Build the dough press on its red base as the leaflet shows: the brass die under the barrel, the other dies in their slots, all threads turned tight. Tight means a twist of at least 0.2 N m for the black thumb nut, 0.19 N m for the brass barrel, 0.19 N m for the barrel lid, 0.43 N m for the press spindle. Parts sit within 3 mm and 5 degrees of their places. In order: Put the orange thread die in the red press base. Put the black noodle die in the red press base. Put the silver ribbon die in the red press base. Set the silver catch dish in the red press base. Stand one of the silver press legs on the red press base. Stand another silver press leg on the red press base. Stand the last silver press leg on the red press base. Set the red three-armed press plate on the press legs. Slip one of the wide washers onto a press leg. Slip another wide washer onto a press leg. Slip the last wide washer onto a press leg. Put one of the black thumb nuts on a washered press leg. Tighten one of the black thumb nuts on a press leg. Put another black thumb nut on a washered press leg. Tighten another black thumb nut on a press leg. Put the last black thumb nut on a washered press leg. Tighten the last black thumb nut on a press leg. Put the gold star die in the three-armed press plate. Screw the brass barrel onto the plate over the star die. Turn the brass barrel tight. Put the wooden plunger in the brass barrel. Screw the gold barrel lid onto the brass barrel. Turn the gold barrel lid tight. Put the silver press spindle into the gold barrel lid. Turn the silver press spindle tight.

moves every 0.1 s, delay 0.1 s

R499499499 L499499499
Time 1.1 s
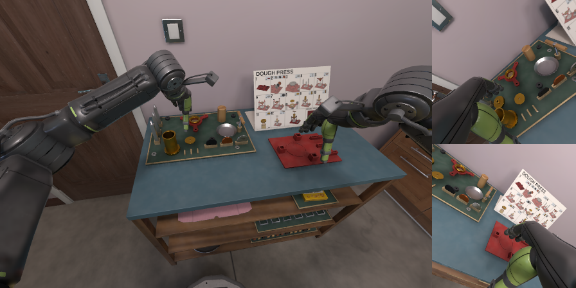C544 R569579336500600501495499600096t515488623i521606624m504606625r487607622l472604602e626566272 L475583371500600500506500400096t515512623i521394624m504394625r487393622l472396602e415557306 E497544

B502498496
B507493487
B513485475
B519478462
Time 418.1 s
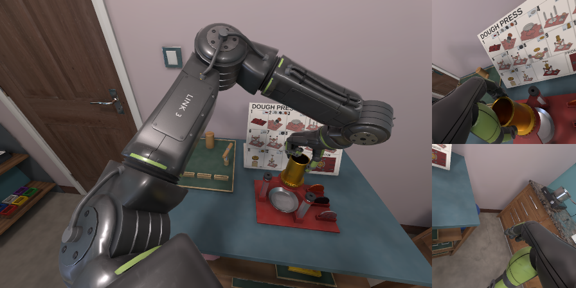C538 R625581236500600500578499563096t515488623i521606624m504606625r487607622l472604602e607568153 L564588343500600500523500403049t515485624i524422625m506421625r490460561l479460555e499516337 E551538

L498499500500557499500
L498499500500555499500t500477496r500499498l500499498e450516519
L498498501500553500500
L498498501500548500500
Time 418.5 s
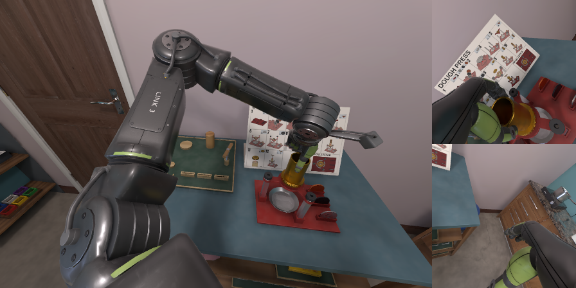C538 R625580236500600500578499563096t515488623i521606624m504606625r487607622l472604602e607568153 L564588342500600500441500419049t516486624i524422626m506421625r490460558l479459553e478520346 E551538

L498499501499542499500r499499499l500499499e473519509
L499498501499539499500
L499498501500538500500
L499498501500538500500r500499499e496532510
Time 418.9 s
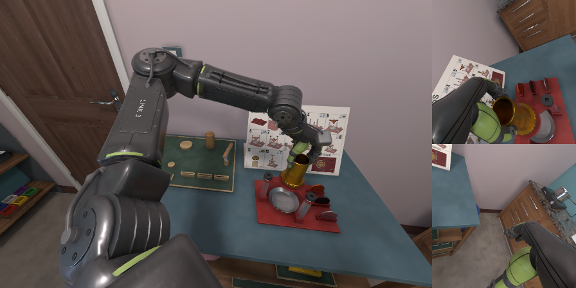C538 R625580236500600500578499563096t515488623i521606624m504606625r487607622l472604602e607568153 L564588342499600500404500473049t516485624i524422626m507421625r490458557l478458551e466528350 E551538

L499499502499538500500e502538511
L499499502499540500500
L499499502499542500500t498477495r500499499
L499499501499544500500
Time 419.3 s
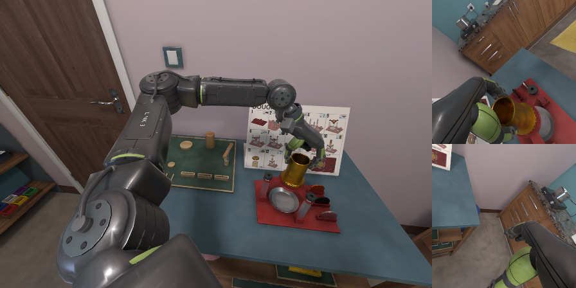C538 R625580236501600500578499563096t515488623i521606624m504606625r487607622l472604602e607568153 L564588342500600501405499532049t517485625i524421626m507421625r490458556l478458551e467541354 E551538

L500499501499550501500
L500499501499555501500e552507495
L500499501499558501500
L500499500500558501500
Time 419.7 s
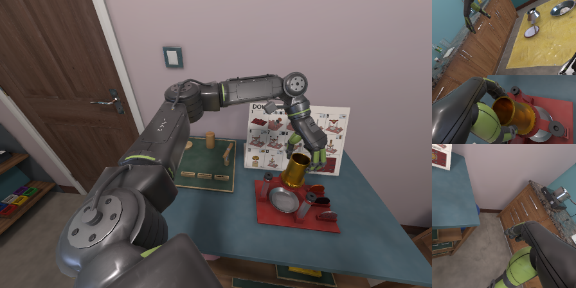C538 R625580236501600500578499563096t515488623i521606624m504606625r487607622l472604602e607568153 L564588343500600501452499588049t516484624i524421626m507420625r490457556l478458551e483546354 E551538

L500499500500558501500t498480496m499512497e557499478
L500499499500556501500e552490475
L500499499500546501500e541478475
L500499499500536501500e529467474
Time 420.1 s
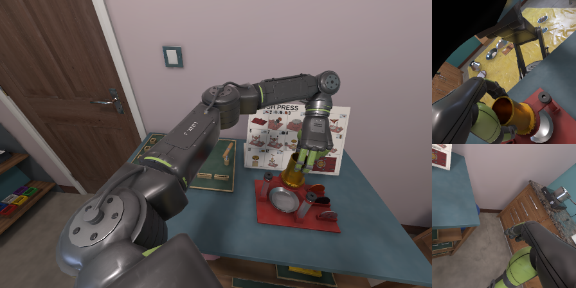C538 R625580236501600500578499563096t515488623i521606624m504606625r487607622l472604602e607568153 L564588343501600500536500593049t515484624i524421626m506420625r490457556l478458551e505545346 E551538

L499499499501531500500e524467475
L499499499501531500500e522473475
L499498499500533501500e519481477
L499498499500529501500e513487483
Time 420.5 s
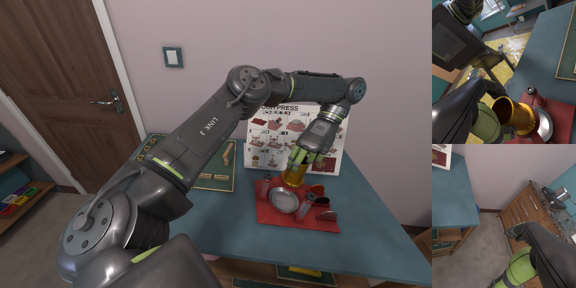C538 R625580236501600500578499563096t515488623i521606624m504606625r487607622l472604602e607568153 L564588343500600500577500564049t515485624i524421626m506421625r490457556l478458551e515532335 E551538

L499499499500515500500
hold
L499498499500501500500
hold
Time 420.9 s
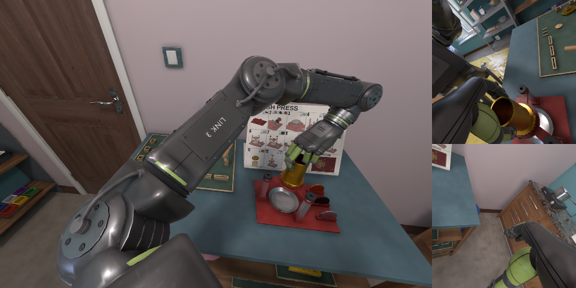C538 R625580236500600500578499563096t515488623i521606624m504606625r487607622l472604602e607568153 L563588343500600500591500542049t514485624i524422626m506421625r490457556l478458551e518528331 E551538

hold
Lt500487498i500507499m500507499
Lt500498500i500501500m500501500
Lt500502500i500498500m500498500
L499499499500498499500t500504500i500496500m500496500
L499499500500488499500t500507500i500493500m500493500r500501501l500501501
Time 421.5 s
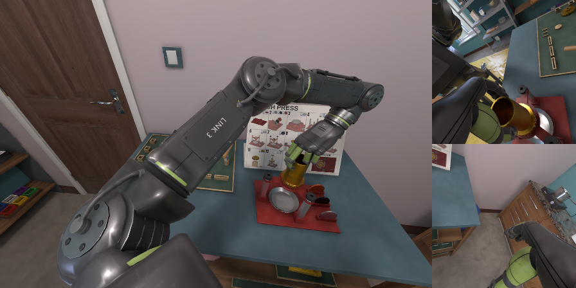C538 R625580236500600500578499563096t515488623i521606624m504606625r487607622l472604602e607568153 L564588343500600500591500541052t515487624i524420626m506419625r490457556l478458551e518528331 E551538

L498499500500475500500r500501502l500500503e494512511
L497500501500460500500t500503500m500498500r500502506l500501504e484519521
L497500501500448500500i499500500r500501504l501502506e472517527
L497500501500443500500r500503504e461512529
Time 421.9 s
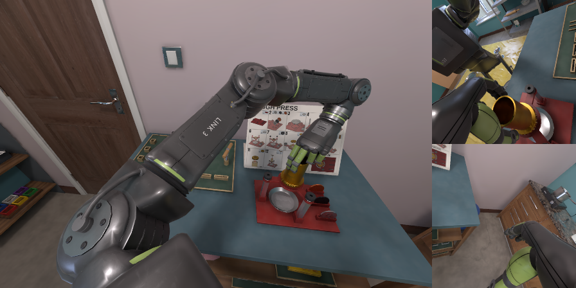C538 R625580236500600500578499563096t515488623i521606624m504606625r487607622l472604602e607568153 L564588343500600501570500571064t515493624i524414626m506413625r490458558l478458554e514532337 E551538

L498499500500443499500i500501500r500502503l500501502e452510529
L498499499500443499500r500501503l500500502e446512527
L498498499500442499500
L499498500500442498500
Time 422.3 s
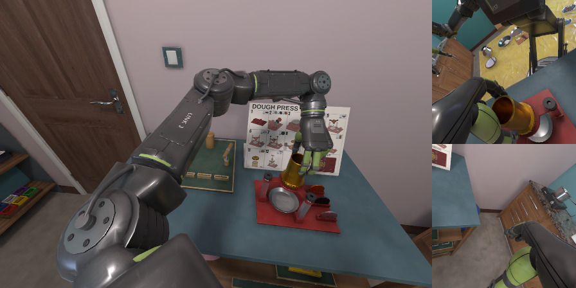C538 R625581236500600500578499563096t515488623i521606624m504606625r487607622l472604602e607568152 L564588343499600501492499600063t515493624i524414626m506414625r490461563l478460558e495537348 E551538

L499498500500444498500r500499501l501501501e448490506
L499498499500448499500r500499501
L499499499500452499500r500499501
L500499499500456498500e477475492
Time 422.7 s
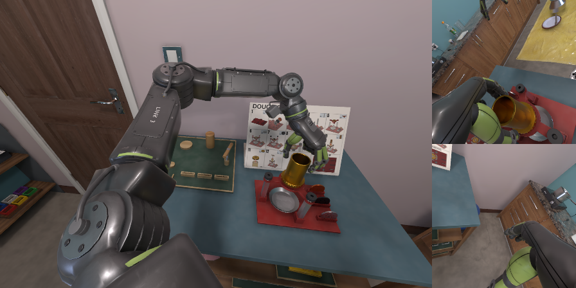C538 R625580236501600500578499563096t515488623i521606624m504606625r487607622l472604602e607568153 L564588343499600501420499560063t515493624i524414626m506414625r490460565l479461560e473534352 E551538

L500498499500461499500r500500501
L499498498500465499500
L499499498500466499500e504463481
L499499499500467500500e510467482
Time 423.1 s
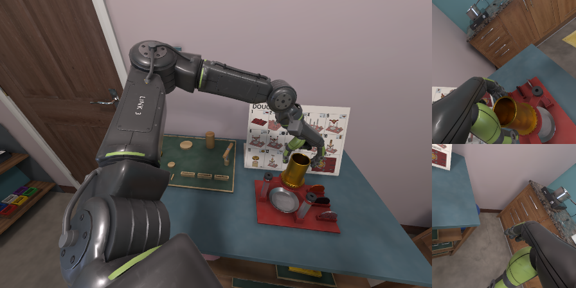C538 R625580236501600500578499563096t515488623i521606624m504606625r487607622l472604602e607568153 L564588343500600500400500504063t515493624i524414626m506414625r490460566l479461560e467522347 E551538

L499499499500468500500e511483490
L499499499500468500500e510497498
L499500500500463500500e515506503
L499499501500456500500e524514507
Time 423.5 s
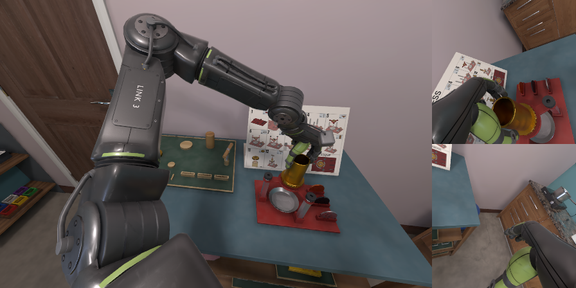C538 R625581236500600500578499563096t515488623i521606624m504606625r487607622l472604602e607568153 L564588343500600500410500456063t515493624i524414626m506414625r490460566l479461560e470513343 E551538

L500499500500450500500e535517506
L500499500500445500500
L500500499500443500500
L499499499500443500500
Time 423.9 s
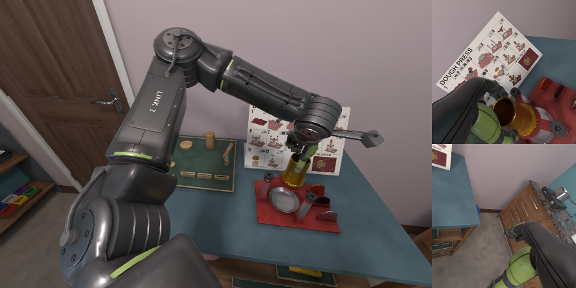C538 R625580236501600500578499563096t515488623i521606624m504606625r487607622l472604602e607568153 L564588343500600500463500407063t515493624i524414626m506414625r490460566l479461560e485518343 E551538

L498499499500446500500e545500481
L498499499500455501500
L498500499500468501500
L498500500499484500500
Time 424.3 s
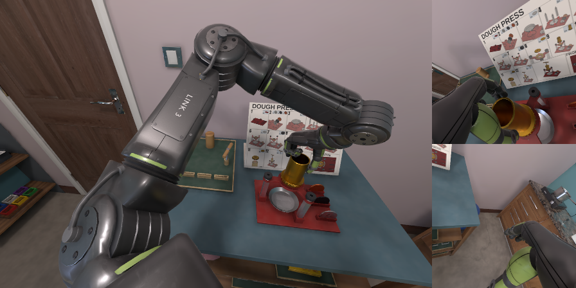C538 R625580236500600500578499563096t515488623i521606624m504606625r487607622l472604602e607568153 L564588343500600501540501408063t515493624i524414626m506414625r490460566l479461560e503517336 E551538

hold
L498499500500500500500
hold
Lt500490500i500508500m500510500
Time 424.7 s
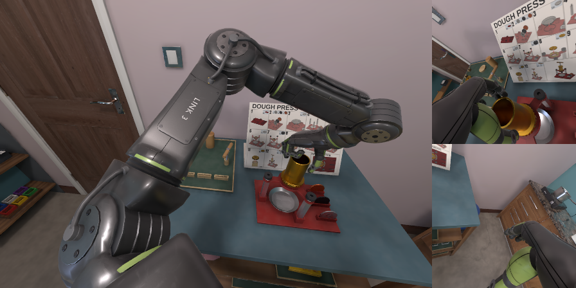C538 R625580236501600500578499563096t515488623i521606624m504606625r487607622l472604602e607568153 L564588343500600500552500415063t515493624i524414626m506414625r490460566l479461560e505518335 E551538

Lt500488500i500511500m500512500
Lt500499500i500502500m500503500
Lt501494499i499500499m500502499r500500499l500500499
Lt501485498i499504499m500505498r500500497l500500497
Lt502478497i499509499m500509498
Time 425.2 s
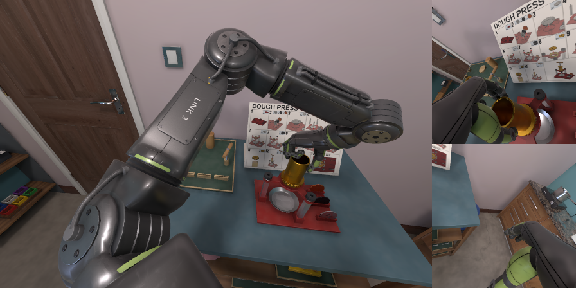C538 R625580236500600500578499563096t515488623i521606624m504606625r487607622l472604602e607568153 L564588343500600500552500415052t515487624i524420626m506420626r490460566l479461560e505518335 E551538

L499499500500504500500m500509498r500500497l501500497
L498499501500515500500t501478496i499511499m500513497r500500497l501499497
L498499501500529500500r500500497e481494508
L498499501500543500500r500500497l500500498
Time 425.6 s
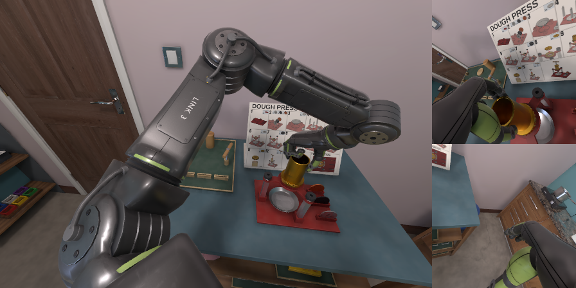C538 R625580236500600500578499563096t515488623i521606624m504606625r487607622l472604602e607568153 L564588343500600500543500410048t515485624i523421625m506421625r490460562l479461556e503518336 E551538

L498499501500553500500t501477496r500500497l500500498
L498499501499556500500e451506519
L498499500499556500500
L499499500500555499500t500477496m500511498r500499498l500499498
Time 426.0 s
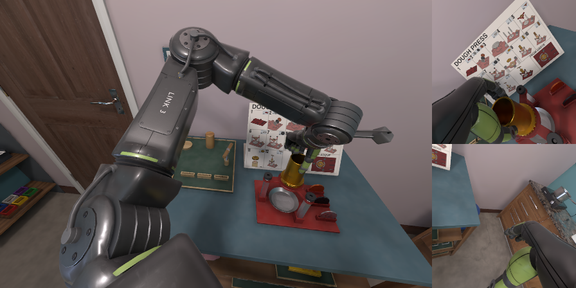C538 R625581236500600500578499563096t515488623i521606624m504606625r487607622l472604602e607568153 L564588343499600500471500404048t516486625i523422625m506422625r491460559l479460553e487518343 E551538

L499499500500553499500e457520514
L498499501500547499500
L499499501500541499500t499477495m500511497r499498499l500499499
L499499501500538500500
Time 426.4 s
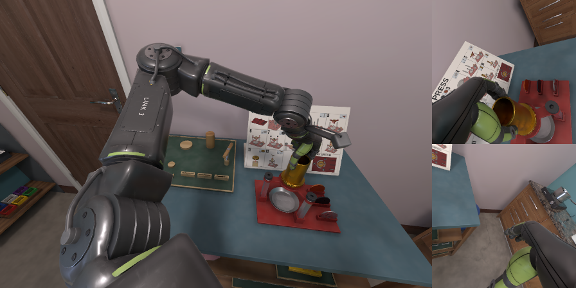C538 R625580236501600500578499563096t515488623i521606624m504606625r487607622l472604602e607568153 L564588342500600500412500453048t516485625i523422625m506422626r491459557l479459551e469526349 E551538

L499499501500538500500
L499499501499538500500
L499499502499538500500
L499499502499540500500
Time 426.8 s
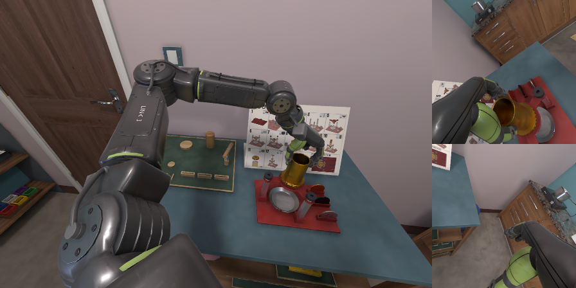C538 R625580236501600500578499563096t515488623i521606624m504606625r487607622l472604602e607568153 L564588342499600501400499509048t516485624i523422626m506421625r490458556l478459551e465534352 E551538

L499499501499543500500t497477495r500499500
L499499501499547500500
L500499501500553501500e545510498
L500499501500556501500
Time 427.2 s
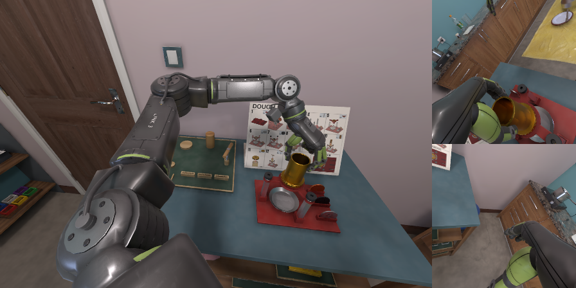C538 R625580236501600500578499563096t515488623i521606624m504606625r487607622l472604602e607568153 L564588343500600501427499568048t516485624i524421626m506421625r490457556l478459551e474542354 E551538

L500499501499556500500e556504488
L500499500499547500500
L499499500500533501500t496479496i500512498
L499499500500526501500t493479496
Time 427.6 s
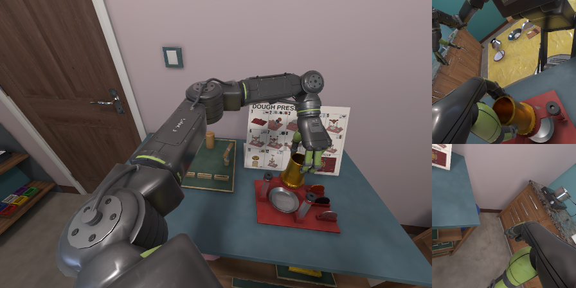C538 R625581236500600500578500563096t515488623i521606624m504606625r487607622l472604602e607568153 L564588343501600500496500600048t519484624i523420626m506421625r490457556l478459551e495545350 E551538

L499499500500524501500
L499499499500517501500t489480495
L499499499500508501500
Lt485480495m502513497
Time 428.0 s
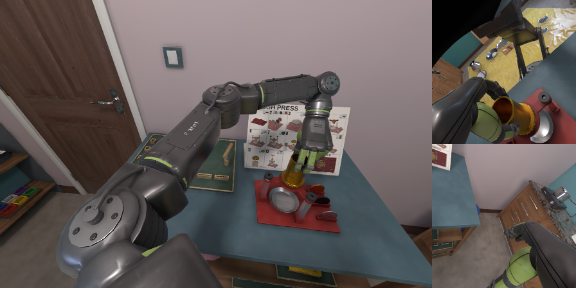C538 R625580236501600500578499563096t515488623i521606624m504606625r487607622l472604602e607568153 L564588343500600500527500596047t522483624i524421625m504421625r490457556l478459551e504545346 E551538

L500499499500502500500
Lt492483497i499510499m501512498
Lt495492499i500503500m500506499
L501499499500502500500t502500500i500499500m499500500
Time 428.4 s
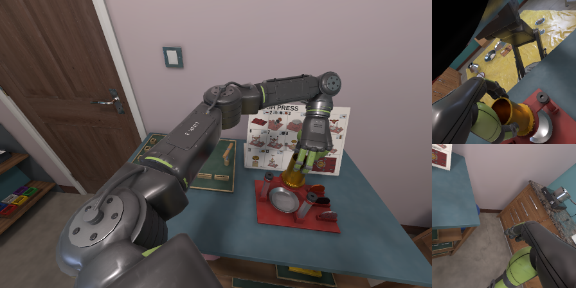C538 R625580236501600500578499563096t515488623i521606624m504606625r487607622l472604602e607568153 L564588343500600500529500596046t520483624i524422625m505420625r490457556l478459551e504545346 E551538

Lt502502500i500496500m499498500
Lt501504500i500495500m499496500
Lt497509500i500492500m500493500r500501502l500501502
Lt494509500i499494500m502495500r500500504l500502505
